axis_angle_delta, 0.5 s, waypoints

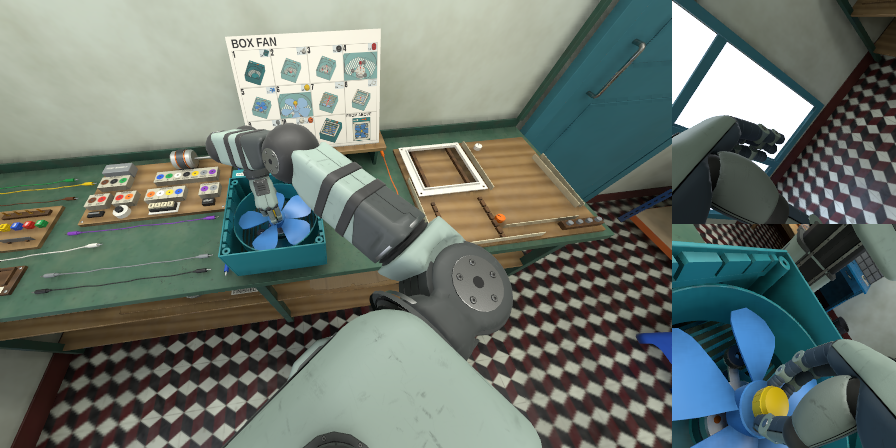R 499 -177 104, 1 0 -100, -91 42 -1, 21, tips 12 22 104, 20 54 104, 6 56 105, -8 36 48. L 141 589 169, 0 0 -100, -63 -78 0, 81, tips 13 10 103, 18 -89 104, 3 -89 105, -11 -90 102. Base. Head -43 57. Camera 105 -46 639, 40 -37 -84, -68 -74 0

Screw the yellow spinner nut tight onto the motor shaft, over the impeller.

right position: 0.2 0.1 0.0; rotation: 0.00 0.00 1.00 30.6; gripper: 2.6; thumb: 0.0 -0.3 0.0; index: 0.0 0.3 0.0; middle: -0.1 0.2 0.0; ring: 0.0 -0.1 0.0
left position: 0.0 0.0 0.0
base: 0.0 0.0 0.0
